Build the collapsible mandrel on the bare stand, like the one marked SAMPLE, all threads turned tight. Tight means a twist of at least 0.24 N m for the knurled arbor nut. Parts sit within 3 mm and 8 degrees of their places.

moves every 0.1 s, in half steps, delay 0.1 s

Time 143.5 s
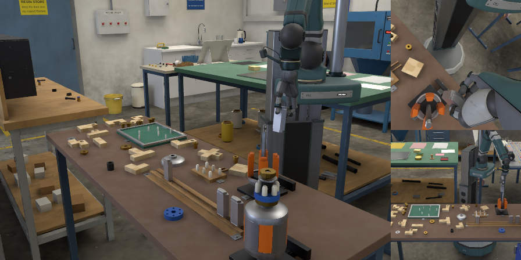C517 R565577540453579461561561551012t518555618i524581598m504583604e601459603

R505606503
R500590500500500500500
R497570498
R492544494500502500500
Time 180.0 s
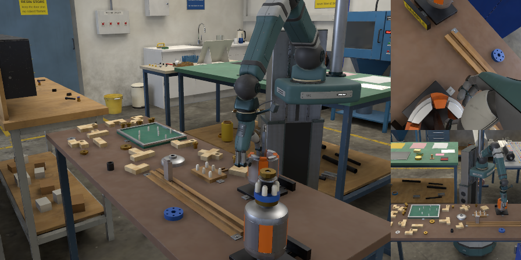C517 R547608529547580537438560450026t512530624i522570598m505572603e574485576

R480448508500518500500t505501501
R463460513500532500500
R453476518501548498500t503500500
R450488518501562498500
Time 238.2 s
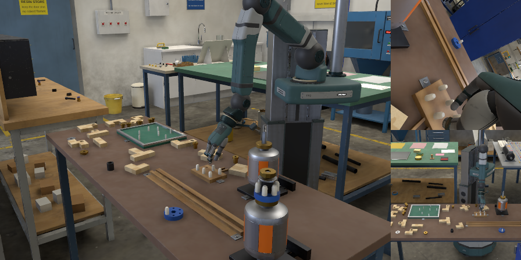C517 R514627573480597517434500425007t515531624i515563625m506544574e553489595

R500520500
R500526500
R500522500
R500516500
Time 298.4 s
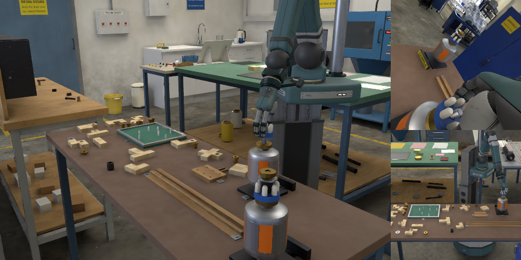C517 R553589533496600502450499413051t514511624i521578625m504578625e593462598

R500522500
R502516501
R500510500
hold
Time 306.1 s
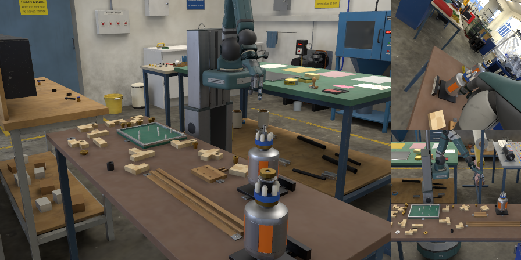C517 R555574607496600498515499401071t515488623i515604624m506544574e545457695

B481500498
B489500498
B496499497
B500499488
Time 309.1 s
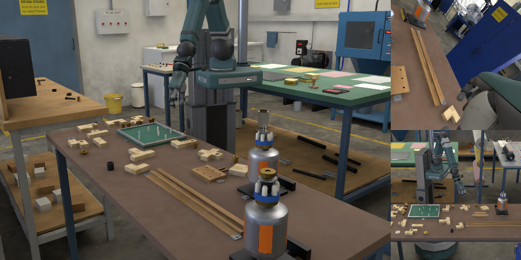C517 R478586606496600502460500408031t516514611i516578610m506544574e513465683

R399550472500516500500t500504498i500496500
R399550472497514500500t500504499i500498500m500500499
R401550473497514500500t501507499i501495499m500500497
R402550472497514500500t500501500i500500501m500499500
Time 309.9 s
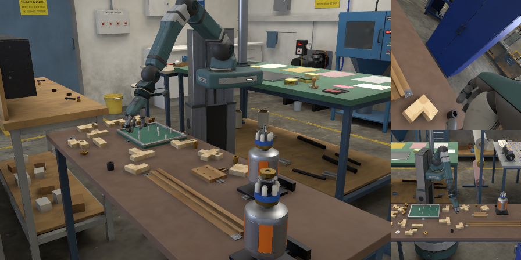C517 R437608594498600502441501419020t517522606i517571608m506543574e488491666

R414564476497510500500
R420568477499508502500
R438564483499506502500
R459556488
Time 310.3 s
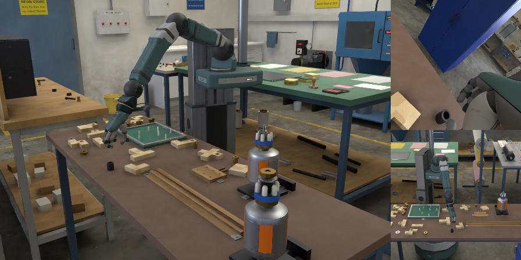C517 R419622588499600502436501423022t517521606i517573608m506544575e478510661

R479540495499502502500
R491530499
R497520500
R500514500
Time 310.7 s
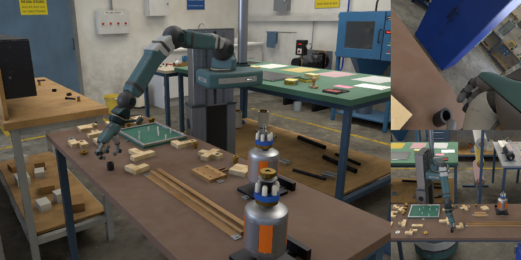C517 R413631587499600502434501425022t517521606i517573608m506544575e475521660

hold
hold
hold
R500510500
R500522500
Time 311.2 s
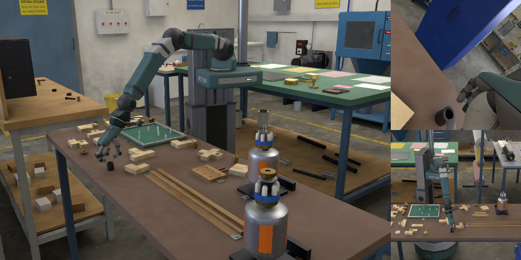C517 R413633587499600501434500425022t517521606i517573608m506544575e475523660

R499524502
R500516500
R500512500
R500508500
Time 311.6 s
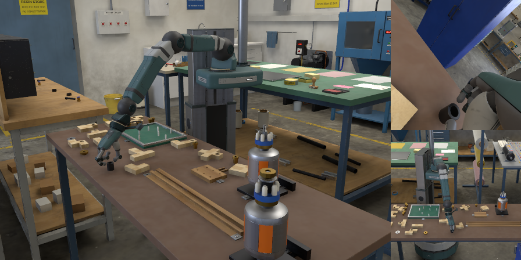C517 R413637587499600501434500425022t517521606i517573608m506544575e474526659

hold
hold
hold
Rt500505500i500495500
hold
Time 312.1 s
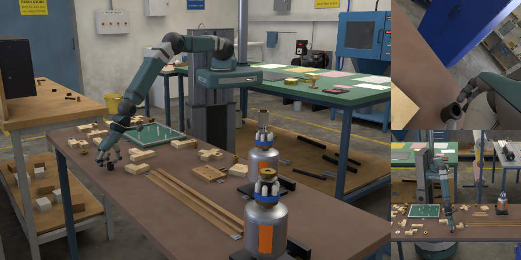C517 R413638587499600501434500425022t517521606i517573608m506544575e474527659

Ri500495500
Ri501495500
Rt501501500i501495500
Rt500497500i500495500
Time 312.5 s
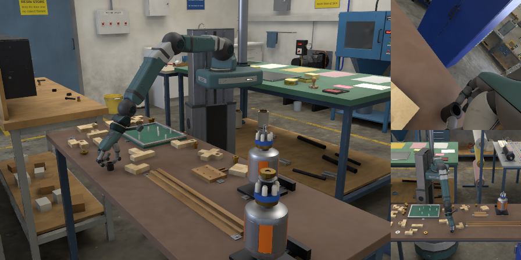C517 R413638587499600501434500425014t517526606i517566608m506544575e474527659

Rt500499499i500499499m500500499
Rt500503499i500498498m500500497
Rt501508498i501496497
Rm500500497
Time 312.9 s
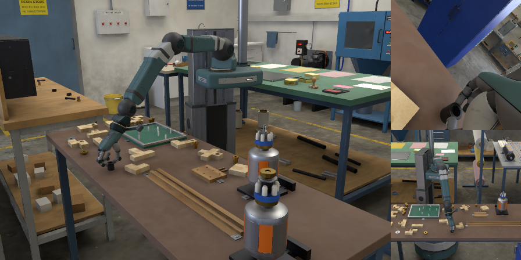C517 R413638587499600501434500425013t517526606i518564607m506544573e474527659

Rt500507498i501493498m500500497
Rm500500497
Rm500500497
Rm500500497
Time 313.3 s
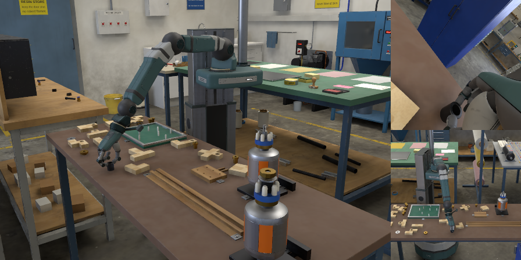C517 R413638587499600501434500425011t518528606i517565608m506544569e474527659

hold
R503492500m500500497
R504476498
R517458493500498500500i502492497m500500497
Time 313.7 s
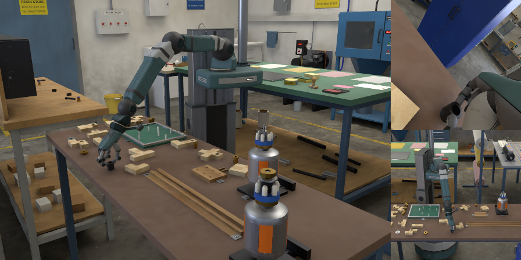C517 R413637587499600501434500425011t518528606i517565608m506544566e474527659

R543442484500494500500
R566434476500488500500
R583436470500486500500i501492496m500501499
R589440465500486500500
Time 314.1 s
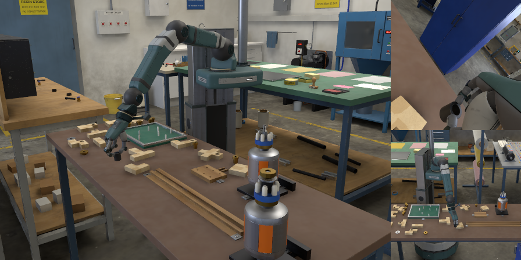C517 R423625583498600501439500421011t518528606i518565608m506544563e479515659

R593444463500484500500
R596448463501484498500
R597450464501484498500
R598450462501482498500
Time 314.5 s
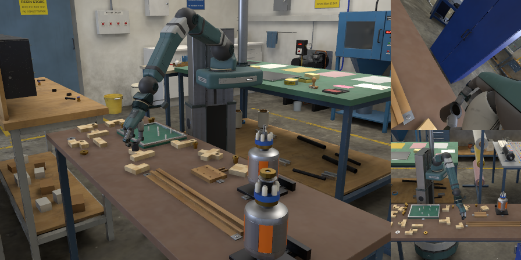C517 R443613575498600501448500414011t518528606i518565608m506545563e489503657

R598452462500482500500
R598454462500482500500
R598454462501482498500
R601454462501484498500
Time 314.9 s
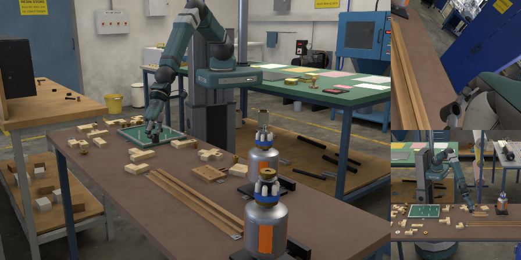C517 R463603568498600501460500408011t518528606i518565608m506545563e500494656

R601456462500484500500
R600456460500482500500
R601456462500482500500
R601456462500482500500
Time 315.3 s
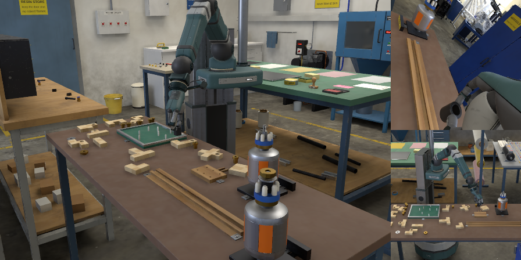C517 R484593559498600501473500404011t518528606i518565608m506545563e509489656

R601458462500482500500
R601458462500484500500
R603460463501484498500
R603460463500484500500
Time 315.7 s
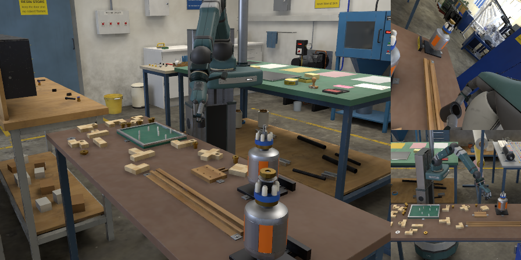C517 R505584551498600500485500401011t518528606i518565608m506545563e519487655

R601462462500484500500
R601464462500484500500
R604466461500484500500
R606470462498484499500
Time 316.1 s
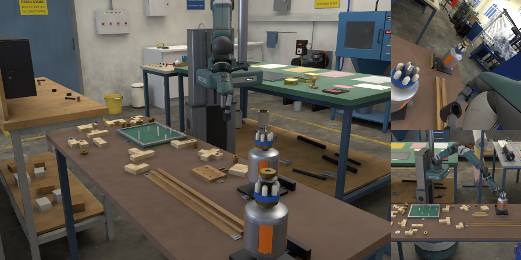C517 R526576543498600501498501400011t518528606i518565608m506545563e527488653

R606474462498484499500
R596482465500486500500
R578496470500488500500
R556508481500492500500
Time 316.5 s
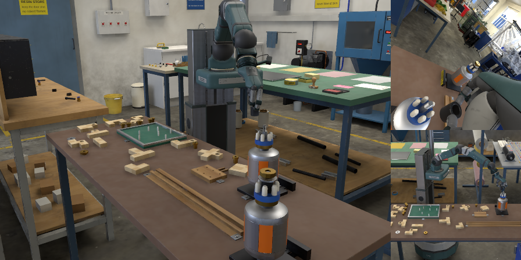C517 R547572535498600501509501400011t518528606i518565608m506545563e535494649

R533516489498496499500
R515518496
R506516499
R503508500
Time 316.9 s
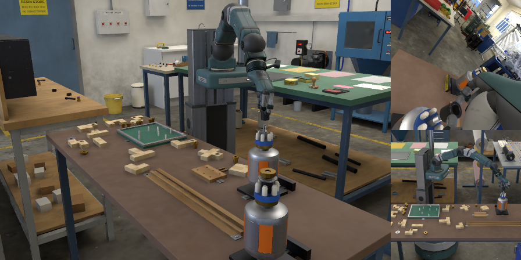C517 R553575533498600500512500401011t518528606i518565608m506545563e538499646

R500504500
hold
hold
hold
R500504500499494504500
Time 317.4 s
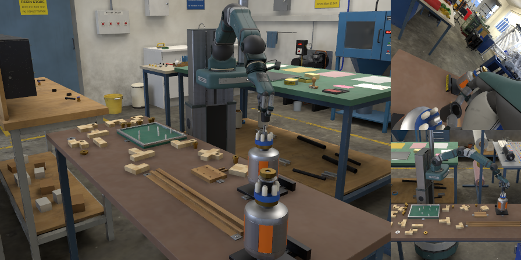C517 R553576533498600500512500401011t518528606i518565608m506545563e538499646

R499510502500490507500
R499516502498490506500
R500518503499494504500
R502522501500496503500
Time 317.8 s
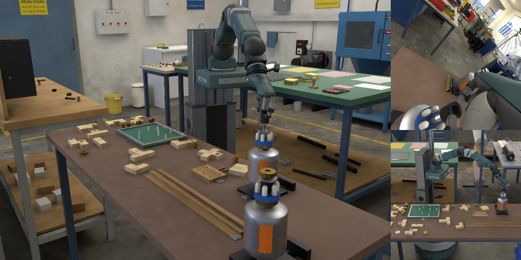C517 R552578533494600499517500401011t518528606i518565608m506545563e539500646

R500526500
R498526499
R500524500
R500526500
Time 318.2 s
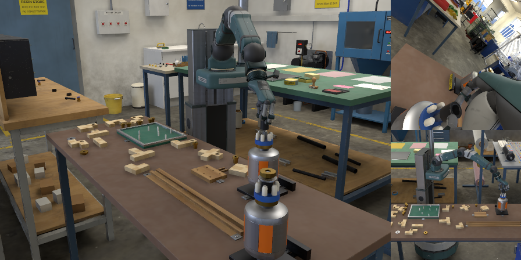C517 R552583533493600499519500402011t518528606i518565608m506545563e539502645

R500528500
R500524500
R500520500
R500514500
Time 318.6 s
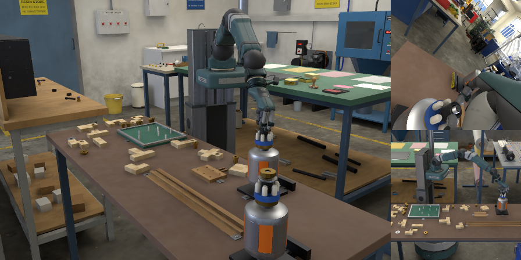C517 R552588533493600499519500402011t518528606i518565608m506545563e539505644

R500510500
hold
R500502500
hold
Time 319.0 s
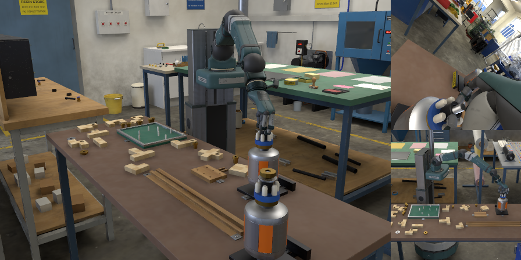C517 R552591533493600499519500402011t518528606i518565608m506545563e539506643

hold
Rt499503499i500495498
Rt500501500i500499500
Rt500498500i500502500
Rt500495500i500504500
Rt499493499i499507499m500499503
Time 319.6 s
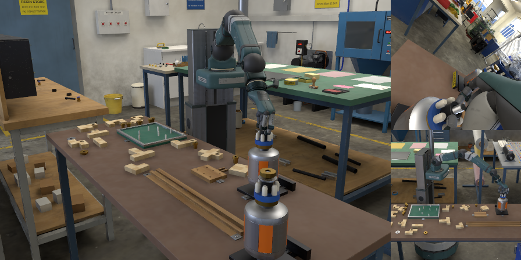C517 R553591533493600499519500402012t518528607i517566608m506545563e539506643

Rt499494500m500499506
Rt499498500
Ri500501500
R500492500m500498505
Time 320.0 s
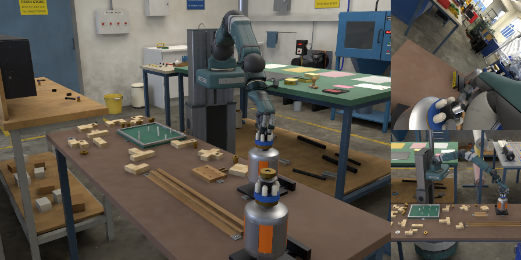C517 R552591533493600499519500402022t517521606i517572607m506544567e539506643

R500474500m500499506
R500452500m500501507
R499432502m500502503
R500430500m500501501
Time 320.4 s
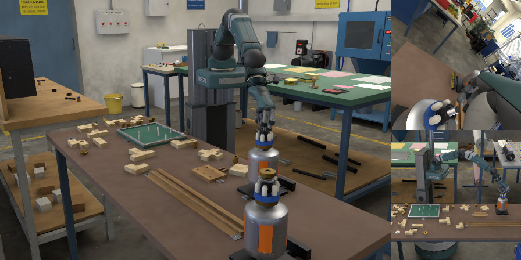C517 R552585533493600499519500402021t516522606i517573607m506543574e539503644

R500446500
R500468500
hold
hold
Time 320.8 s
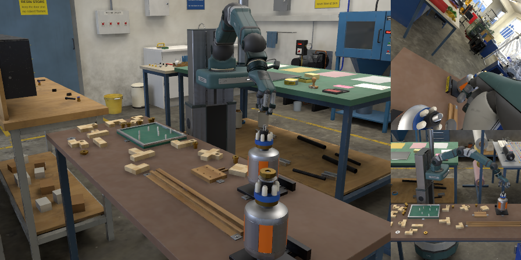C517 R552574533493600499519500402021t516522606i517573607m506544575e539499647

R500500500
hold
B499500495
B496500480
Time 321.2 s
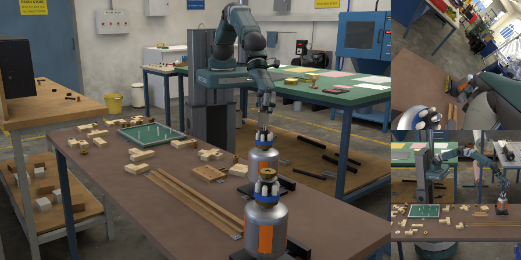C517 R552573533493600499519500402021t516522606i517573607m506544575e539499647

R497500500 B493500462
R494500501 B491500452
B492500454
B494500468
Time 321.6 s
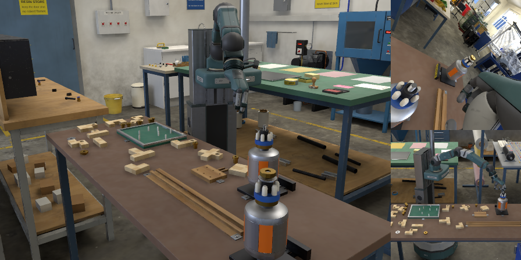C517 R529574534493600500508500400021t516522606i517573607m506544575e529499648

B497500486
R506500499
hold
hold
